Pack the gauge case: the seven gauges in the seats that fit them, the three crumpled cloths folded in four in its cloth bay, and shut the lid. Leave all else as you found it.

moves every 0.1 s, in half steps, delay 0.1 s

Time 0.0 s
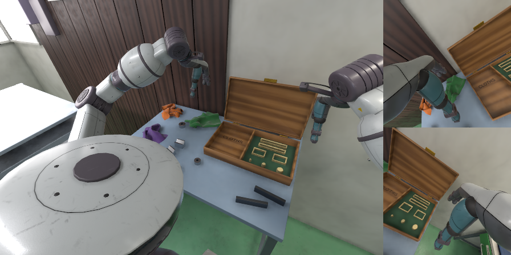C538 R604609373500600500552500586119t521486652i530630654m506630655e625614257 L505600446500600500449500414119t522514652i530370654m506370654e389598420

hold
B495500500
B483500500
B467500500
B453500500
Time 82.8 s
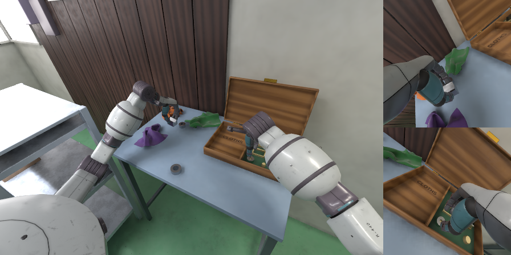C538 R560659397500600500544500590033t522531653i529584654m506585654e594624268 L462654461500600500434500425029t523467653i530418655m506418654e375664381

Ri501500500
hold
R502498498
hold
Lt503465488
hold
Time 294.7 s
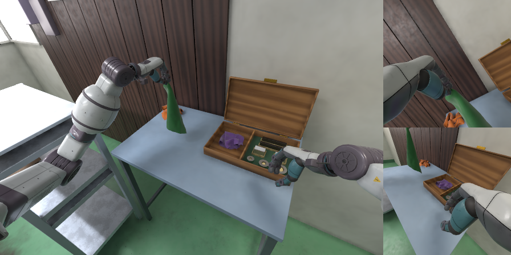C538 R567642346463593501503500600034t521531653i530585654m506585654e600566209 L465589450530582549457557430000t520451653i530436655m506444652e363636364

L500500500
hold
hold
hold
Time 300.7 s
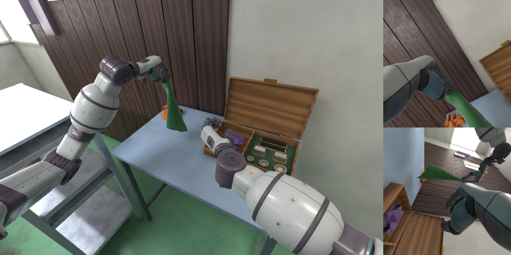C538 R524624391550533580426468560034t521531653i530585654m506585654e590611244 L465589450530582549457557430000t520451653i530437655m506444652e363636364

R474528487488516560500e487526508
R476528487490516558500e489528506
R474524487491516554500e489526508
R474522489491516550500e489524508
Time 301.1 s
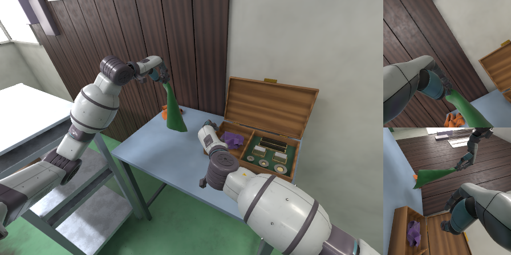C538 R518631388538559571453446570034t521531653i530585654m506585654e587616246 L465588450530582549457557430000t520451653i530437655m506444652e363636364

R476516489492516546500e489520508
R480516489492514542500e490520503
R480518489493514539500e490520503
R482512490495514535500e491516505
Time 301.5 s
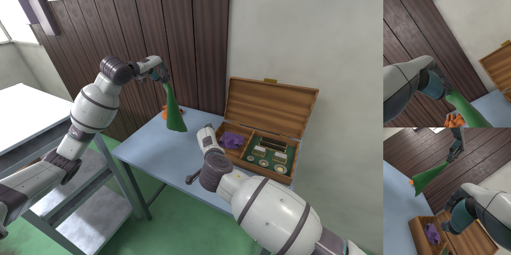C538 R513635386524573563480440577034t521531653i530585654m506585654e585621247 L465589450530582549457557430000t520451653i530437655m506444652e363636364

R485512492494512531500e491514505
R487510494496510527500e492514503
R489508493495508523500e494512503
R491506493496508517500e494510503
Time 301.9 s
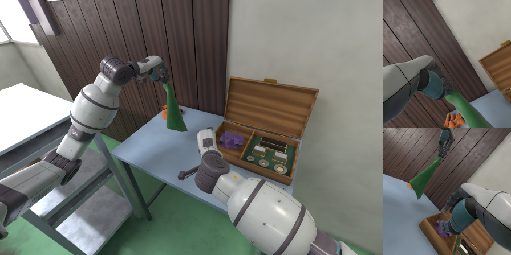C538 R509638384512580559500440580034t521531653i530585654m506585654e584623247 L465588450530582549457557430000t520451653i530437655m506444652e363636364

R493506495498506512500e496506503
R494504497497504510500
hold
R498500498499502504500
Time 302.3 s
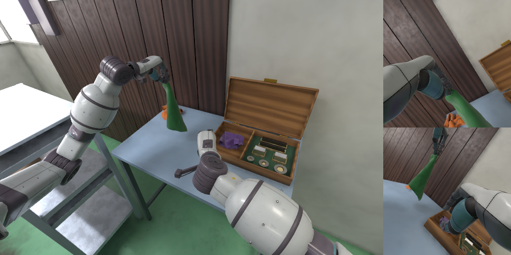C538 R508639383507582557508442581034t521531653i530585654m506585654e583624248 L465588450530582549457557430000t520451653i530437655m506444652e363636364

hold
R500500500
hold
hold
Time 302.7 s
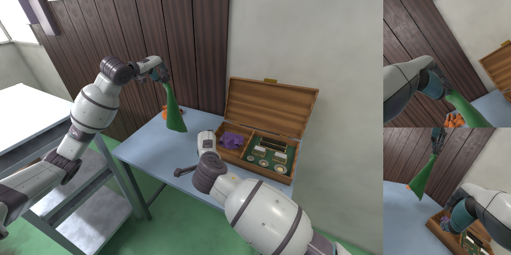C538 R507639383506582557509443582034t521531653i530585654m506585654e583625248 L465588450530582549457557430000t519451653i530437655m506444652e363636364

hold
hold
hold
hold
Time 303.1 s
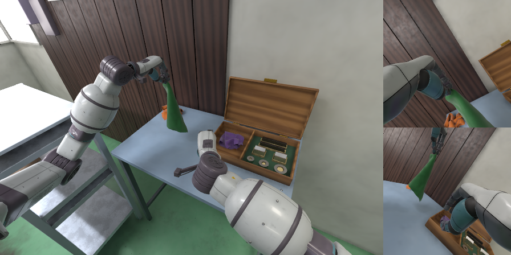C538 R507639383506582557509443582034t521531653i530585654m506585654e583625248 L465588450530582549457557430000t520451653i530437655m506444652e363636364

hold
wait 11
L507500507502504502500
L514500516505510505500
L522502527507516509500
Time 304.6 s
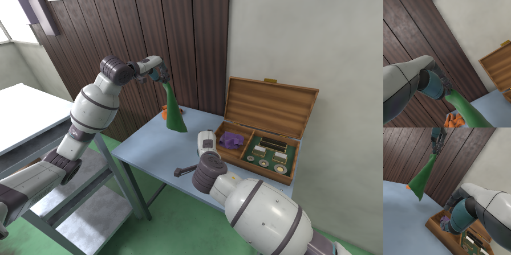C538 R507639383506582557509443582034t521531653i530585654m506585654e583625248 L466588451530582549455557431000t519451653i530437655m506444652e363635365

L529502534508520513500
L531504536508524513500
L532502538510524513500
L532502538510524513500
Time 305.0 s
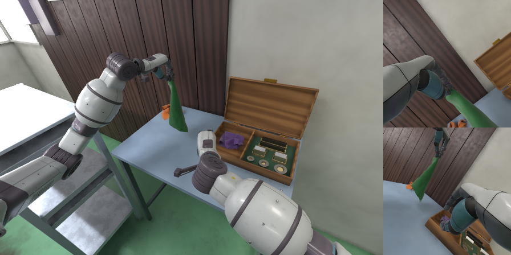C538 R507639383506582557509443582034t521531653i530585654m506585654e583625248 L472589458529582549441556442000t519451653i531437655m506444652e365629369

L533502536508524513500
L533502536508524513500
L533502536510524513500
L531502536510524513500
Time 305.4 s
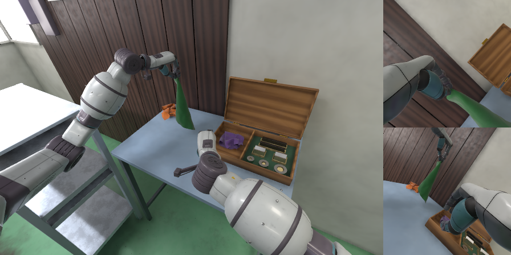C538 R507639383506582557509443582034t521531653i530585654m506585654e583625248 L478590465529582549427552456000t519451653i531437655m506444652e370622373

L531502536508522511500
L526502531507518509500
L519500522505514507500
L510500511503508504500
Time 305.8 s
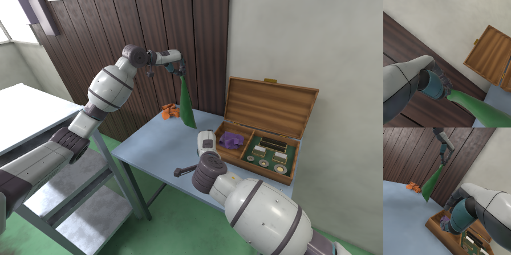C538 R507639383506582557509443582034t521531653i530585654m506585654e583625248 L484590472530582549418548469000t519451653i531437655m506444652e374618376

hold
hold
hold
hold
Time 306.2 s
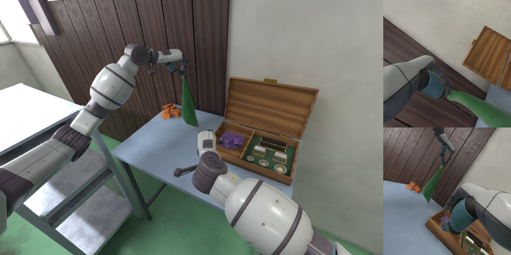C538 R507639383506582557509443582034t521531653i530585654m506585654e583625248 L485590473530582549416547473000t519451653i531437655m506444652e376616376

hold
hold
hold
hold
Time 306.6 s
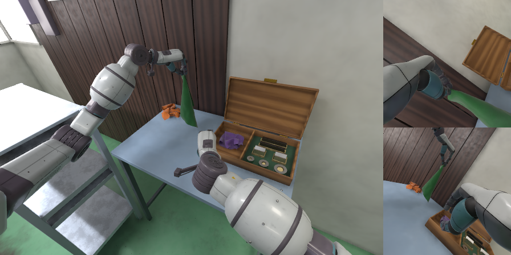C538 R507639383506582557509443582034t521531653i530585654m506585654e583625248 L485590473530582549416547472000t519451653i531437655m506444652e376616376

hold
hold
hold
hold
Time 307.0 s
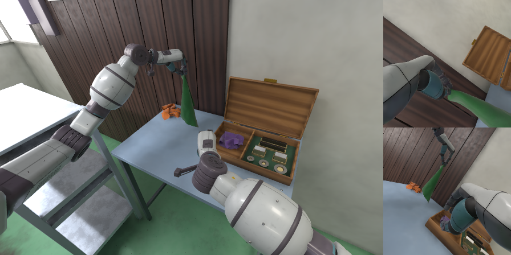C538 R507639383506582557509443582034t521531653i530585654m506585654e583625248 L485590473530582549416547472000t519451653i531437655m506444652e376616376

hold
hold
hold
L499512490
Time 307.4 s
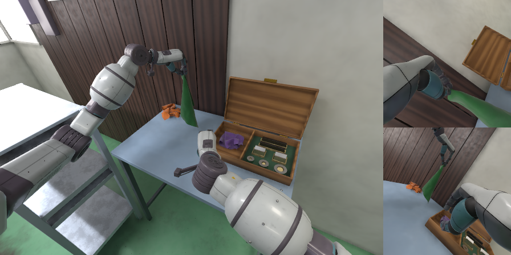C538 R507639383506582557509443582034t521531653i530585654m506585654e583625248 L485590473530582549416547472000t519451653i531437655m506444652e376616376

L495526480498500502500
L494544469496500503500
L491550461496500503500
L488560457494500503500e459530480
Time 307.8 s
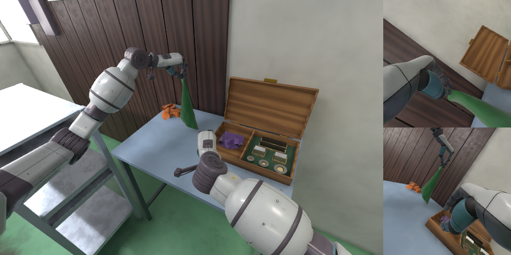C538 R507639383506582557509443582034t521531653i530585654m506585654e583625248 L484596468529583548416546472000t519451653i531437655m506444652e371621374

L486558456494498501500
L486556456494496501500
L483556454494494501500
L482556456492494499500
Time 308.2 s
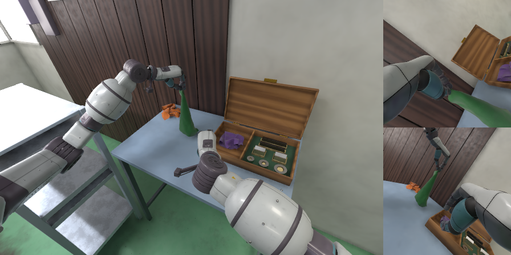C538 R507639383506582557509443582034t521531653i530585654m506585654e583625248 L481607460528584546416544469000t519451653i531437655m506444652e365626370

L481558454492494499500
L482556456494494499500
L482556456494494501500
L482556456492494501500
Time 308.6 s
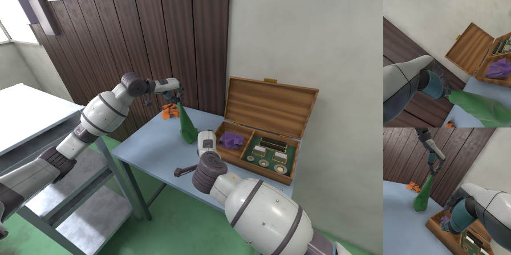C538 R507639383506582557509443582034t521531653i530585654m506585654e583625248 L477620449526586543418543463000t519451653i531437655m506444652e355635362

L481556454492494501500
L481556454494494499500
L482556456494494499500
L482556456494494501500
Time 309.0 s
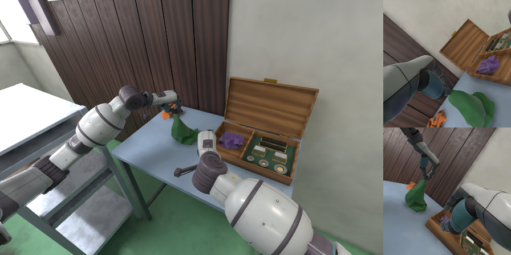C538 R507639383506582557509443582034t521531653i530585654m506585654e583625248 L473631440524588540420542457000t519451653i531437655m506444652e348641355

L481556454492494501500
L481556454492490499500
L479554454490486499500
L477552453490484499500
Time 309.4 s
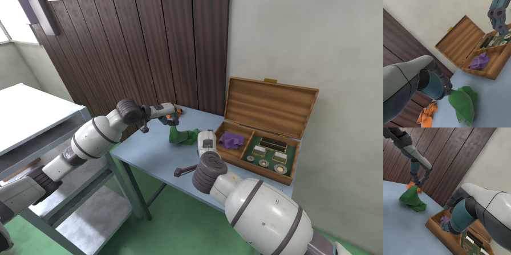C538 R507639383506582557509443582034t521531653i530585654m506585654e583625248 L469643430523590537423540450000t519451653i531437655m506444652e342647348

L477550453488484500500
L477552453488484500500
L477552453490484499500
L477554453490484499500
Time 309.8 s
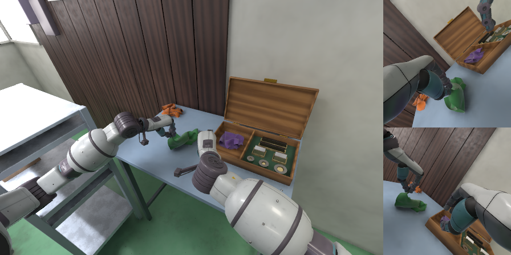C538 R507639383506582557509443582034t521531653i530585654m506585654e583625248 L465652422520592533429536440000t519451653i531437655m506444652e339652341

L477552453490484499500
L477550451488482500500
L477546451488480500500
L475540449488476500500
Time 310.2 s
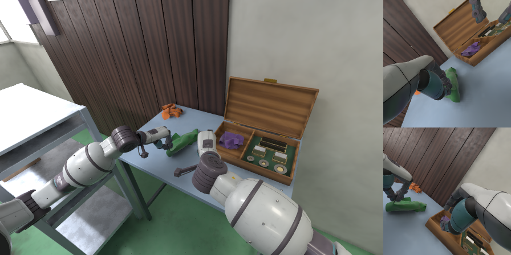C538 R507639383506582557509443582034t521531653i530585654m506585654e583625248 L460663411517594528437532429000t519451653i531437655m506444652e336659331

L475538449486474500500
L480530456488476502500
L485520468492482501500
L492512483496490501500
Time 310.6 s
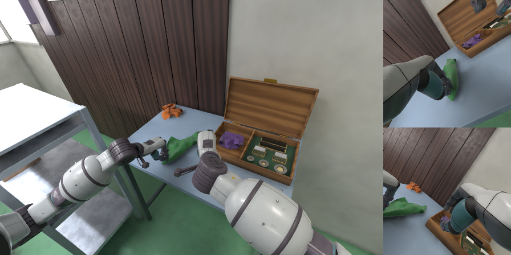C538 R507639383506582557509443582034t521531653i530585654m506585654e583625248 L454671400514597522452526416000t519451653i531437655m506444652e337667320

hold
hold
L500500500498500502500
hold
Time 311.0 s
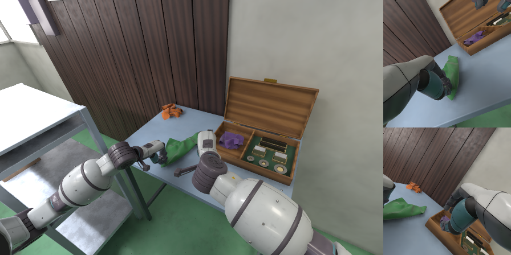C538 R507639383506582557509443582034t521531653i530585654m506585654e583625248 L454672399513597521454525415000t519451653i531437655m506444652e337667319

hold
hold
L502500502
L503500504 B499500500
L505500507 B497500500
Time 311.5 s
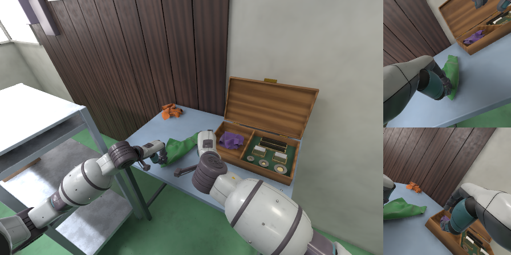C538 R507639383506582557509443582034t521531653i530585654m506585654e583625248 L454672399512597520454524414000t519451653i531437655m506444652e337667320

L505498509 B495500500
L505498509 B493500500
L508498511 B492500500
L510500515 B491500500
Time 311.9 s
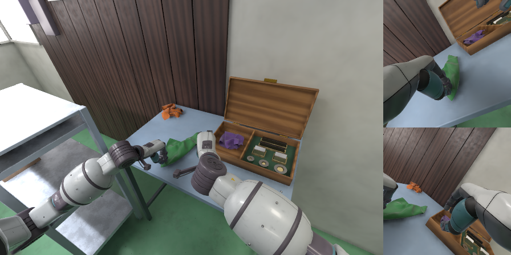C538 R507639382506582557509443582034t521531653i530585654m506585654e582625246 L454672399512597520454524414000t519451653i531437655m506444652e338667319

L510500517 B490500500
L511500519 B489500500
L510500517 B489500500
L510500517 B489500500
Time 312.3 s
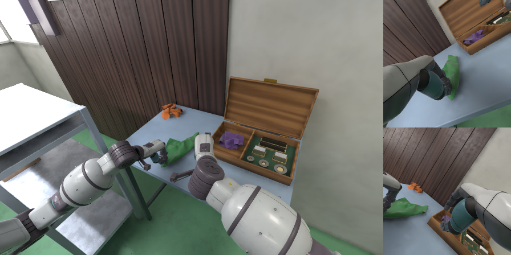C538 R504639378506582557509443582034t521531653i530585654m506585654e579625242 L454672399512597520454524414000t519451653i531437655m506444652e339668318

L510500517 B490500500
L510500517 B491500500
L508500513 B492500500
L508500511 B493500500
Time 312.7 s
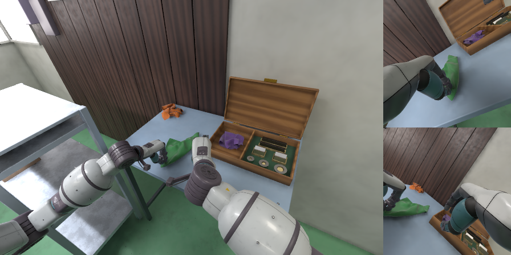C538 R502639374506582557509443582034t521531653i530585654m506585654e577625239 L454672399512597520454524414000t519451653i531437655m506444652e339668316

L505500509 B495500500
L503500508 B496500500
hold
hold
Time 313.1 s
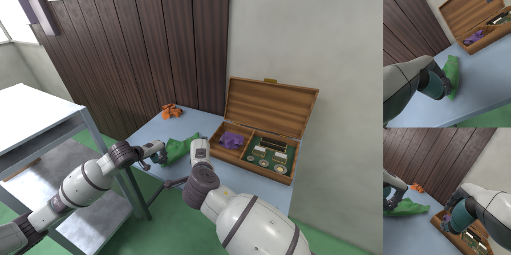C538 R501639372506582557509443582034t521531653i530585654m506585654e576625237 L454672399512597520454524415000t519451653i531437655m506444652e339668316

hold
hold
hold
hold
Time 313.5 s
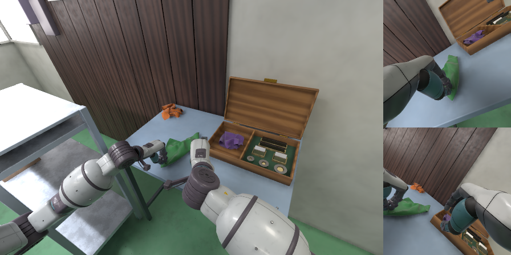C538 R501639372506582557509443582034t521531653i530585654m506585654e577625237 L454672399512597521454524415000t519451653i531437655m506444652e339668316

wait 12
R509500493498502500500 L507500495498496500500
R520502485496506501500 L516502488498492498500
R535502477494512501500 L529502480498488498500
R544504472490514503500 L537504473496484499500
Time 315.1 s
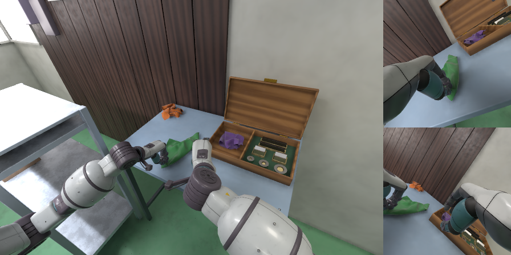C538 R505639370508584554513445582034t521531653i530585654m506585654e578624235 L456672397512597520459523412000t519451653i531437655m506444652e344670315

R548504469490514503500e516482473 L539504472494482501500
R550504467490514501500e516480473 L539504472494482501500
R548504467490516501500e515482474 L541504472496482499500
R548504469490516501500 L541504472496482499500
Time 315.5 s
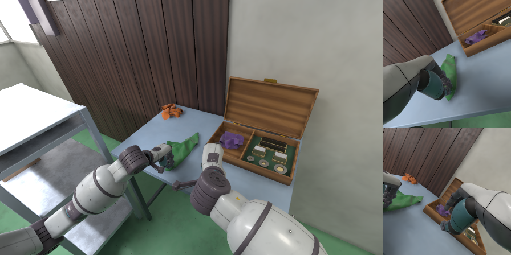C538 R515640363512587548523451584034t521531653i530585654m506585654e581621229 L464673391511598518470520407000t520450653i531437655m506444652e356676313

R548504469490516501500 L541504476494480501500
R550508469488516502500 L541506478494480503500
R550508471488516504500 L544506480495480505500
R549512473486514504500e513482478 L546506481495480505500
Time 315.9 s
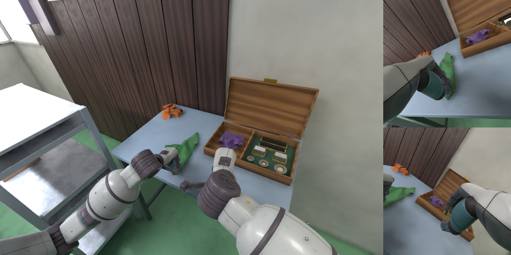C538 R524641356515590541532457584034t521531653i530585654m506585654e583620224 L472674386508598516482517403000t519450653i531437655m506444652e367679311

R549514473486514504500e513480480 L546506481495480505500i497526488
R549514473487516506500e511484480 L544504482495480505500
R549516473485516508500e507488481 L544504482495480505500
R547516475485516506500e507488481 L544502484497480506500
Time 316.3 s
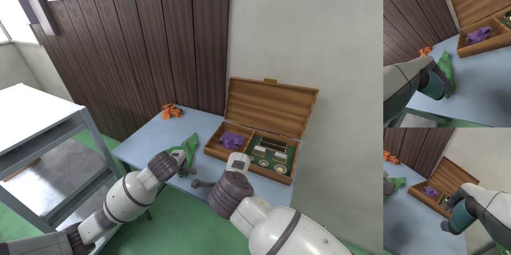C538 R534645350515594531543466584034t521531653i530585654m506585654e585617220 L480675382504599513496513401000t519450653i531438655m506444652e382681311

R540516480489512506500e506490485 L539502487497484506500
R530514484490510503500 L527504490499488504500
L513504494
hold
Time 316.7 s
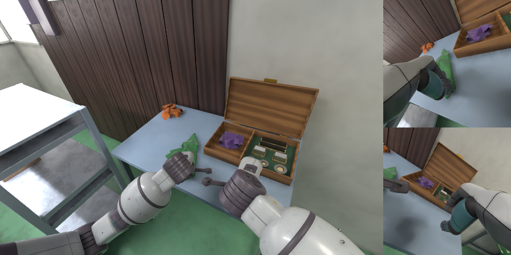C538 R542648346513597522551474582034t521531653i530585654m506585654e586615216 L488675379499599510506510401000t519450653i531438655m506443652e396680311

R498498500
hold
hold
L500508502494500499500
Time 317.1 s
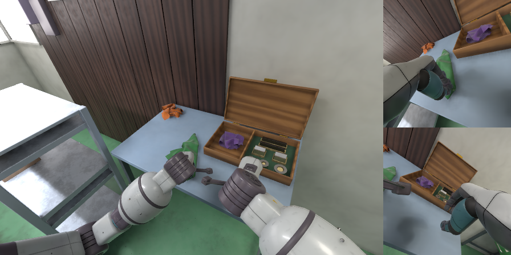C538 R542647346514597522550474582034t521531653i530585654m506585654e586614216 L487675379499599511506511401000t519450653i531438655m506443652e396680311

L500514502490500499500
L500510502490500499500
hold
L500502500
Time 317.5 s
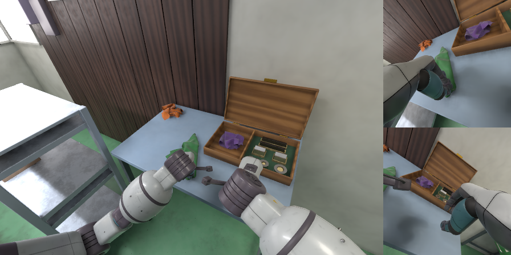C538 R542647346514597522550474582034t521531653i530585654m506585654e586614216 L487677379500600505506505400000t519450653i531438655m506443653e397680311

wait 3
L500502500
L500504500
hold
hold
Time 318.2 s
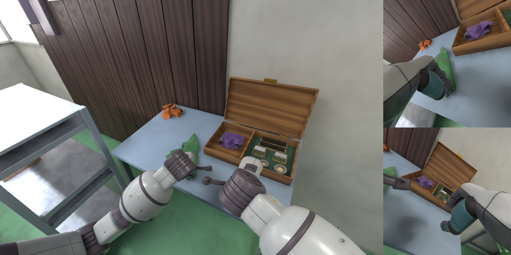C538 R542647346514597522550474582034t521531653i530585654m506585654e586614216 L487677379500600505506505400000t519450653i531438655m506443653e397680310

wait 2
Lt506471487i497520491m501505497
Lt504489495i498504497m500491501
Lt503511500i499485501m499478502
Lt502520501i499485499m499475502
Lt503523502i499479499m500478502
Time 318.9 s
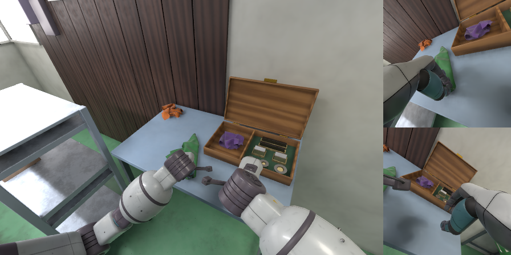C538 R542647346514597522550474582034t521531653i530585654m506585654e586614216 L487677379500600505506505400002t520452652i530430655m506430653e397680310

Lt501514501i499486499m500486500
Lt500504500i500494500m500491500
Lt500499500m500498500
Lm500503500
